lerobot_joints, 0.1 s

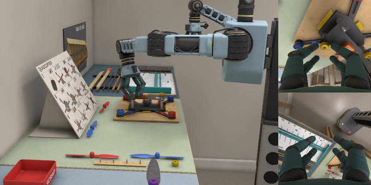R joints 117 98 -90 121 -80 114 70, 326 -424 254, 0 0 -100, -70 71 0, 42, tips 19 -29 131, 19 29 131, -19 29 131, -19 -29 131. L joints 88 4 -99 54 -80 102 -75, 498 57 89, -30 21 -93, -58 -82 0, 28, tips 18 22 131, 19 -22 131, -19 -22 131, -19 22 131. Torso joints 723. Base. Camera 9 1534 509, 29 -92 -26, -95 -31 2
{"right_j1.pos": 116.5, "right_j2.pos": 98.2, "right_j3.pos": -90.2, "right_j4.pos": 120.7, "right_j5.pos": -79.6, "right_j6.pos": 114.0, "right_j7.pos": 70.1, "right_grip.pos": 38, "right_thumb_x.pos": 18.6, "right_thumb_y.pos": -29.2, "right_thumb_z.pos": 130.6, "right_index_x.pos": 18.6, "right_index_y.pos": 29.0, "right_index_z.pos": 131.4, "right_middle_x.pos": -18.6, "right_middle_y.pos": 29.0, "right_middle_z.pos": 131.4, "right_ring_x.pos": -18.6, "right_ring_y.pos": -29.0, "right_ring_z.pos": 131.4, "left_j1.pos": 88.3, "left_j2.pos": 3.5, "left_j3.pos": -99.2, "left_j4.pos": 53.5, "left_j5.pos": -80.4, "left_j6.pos": 101.8, "left_j7.pos": -75.1, "left_grip.pos": 25, "left_thumb_x.pos": 18.5, "left_thumb_y.pos": 22.3, "left_thumb_z.pos": 131.1, "left_index_x.pos": 18.6, "left_index_y.pos": -22.1, "left_index_z.pos": 130.9, "left_middle_x.pos": -18.6, "left_middle_y.pos": -21.8, "left_middle_z.pos": 131.2, "left_ring_x.pos": -18.6, "left_ring_y.pos": 21.6, "left_ring_z.pos": 131.2, "t1.pos": 723.1, "forward.pos": 0.0, "left.pos": 0.0, "turn_left.pos": 0.0}

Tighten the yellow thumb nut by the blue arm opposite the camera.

{"right_j1.pos": 116.6, "right_j2.pos": 98.2, "right_j3.pos": -90.2, "right_j4.pos": 120.7, "right_j5.pos": -79.5, "right_j6.pos": 114.0, "right_j7.pos": 70.1, "right_grip.pos": 38, "right_thumb_x.pos": 18.6, "right_thumb_y.pos": -29.9, "right_thumb_z.pos": 131.2, "right_index_x.pos": 18.6, "right_index_y.pos": 29.3, "right_index_z.pos": 131.4, "right_middle_x.pos": -18.6, "right_middle_y.pos": 29.3, "right_middle_z.pos": 131.4, "right_ring_x.pos": -18.6, "right_ring_y.pos": -29.3, "right_ring_z.pos": 131.4, "left_j1.pos": 86.3, "left_j2.pos": 9.0, "left_j3.pos": -95.2, "left_j4.pos": 55.3, "left_j5.pos": -73.9, "left_j6.pos": 97.2, "left_j7.pos": -41.6, "left_grip.pos": 25, "left_thumb_x.pos": 18.5, "left_thumb_y.pos": 22.1, "left_thumb_z.pos": 131.1, "left_index_x.pos": 18.6, "left_index_y.pos": -22.8, "left_index_z.pos": 130.9, "left_middle_x.pos": -18.6, "left_middle_y.pos": -21.7, "left_middle_z.pos": 131.3, "left_ring_x.pos": -18.6, "left_ring_y.pos": 21.9, "left_ring_z.pos": 131.3, "t1.pos": 723.1, "forward.pos": -0.1, "left.pos": 0.0, "turn_left.pos": 0.0}
